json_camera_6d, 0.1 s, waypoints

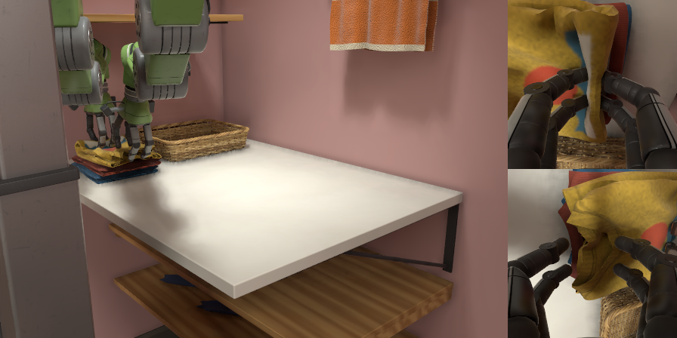R -325 -53 1363, -21 85 49, -63 -50 59, 50, tips 18 -33 147, 18 33 146, -18 34 146, -18 -34 146. L -431 -70 1479, 5 97 23, -67 -14 73, 2, tips 18 8 146, 18 -9 146, -18 -9 145, -18 10 147. Base. Camera 1193, -1 -96 -27
{"right": {"position": [-0.325, -0.053, 1.363], "rotation": [-0.749, 0.189, -0.635, -0.630, -0.500, 0.594], "gripper": 0.050, "thumb": [0.018, -0.033, 0.147], "index": [0.018, 0.033, 0.146], "middle": [-0.018, 0.034, 0.146], "ring": [-0.018, -0.034, 0.146]}, "left": {"position": [-0.431, -0.070, 1.479], "rotation": [-0.742, 0.191, -0.642, -0.668, -0.144, 0.730], "gripper": 0.002, "thumb": [0.018, 0.008, 0.146], "index": [0.018, -0.009, 0.146], "middle": [-0.018, -0.009, 0.145], "ring": [-0.018, 0.010, 0.147]}, "base": [0.000, 0.000, 0.000]}

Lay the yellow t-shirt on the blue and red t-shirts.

{"right": {"position": [-0.321, -0.054, 1.358], "rotation": [-0.755, 0.181, -0.630, -0.622, -0.501, 0.601], "gripper": 0.050, "thumb": [0.018, -0.033, 0.147], "index": [0.018, 0.033, 0.146], "middle": [-0.018, 0.034, 0.146], "ring": [-0.018, -0.033, 0.146]}, "left": {"position": [-0.431, -0.068, 1.479], "rotation": [-0.743, 0.186, -0.642, -0.667, -0.147, 0.730], "gripper": 0.000, "thumb": [0.018, -0.016, 0.132], "index": [0.018, 0.024, 0.126], "middle": [-0.018, 0.024, 0.125], "ring": [-0.018, -0.025, 0.125]}, "base": [0.000, 0.000, 0.000]}
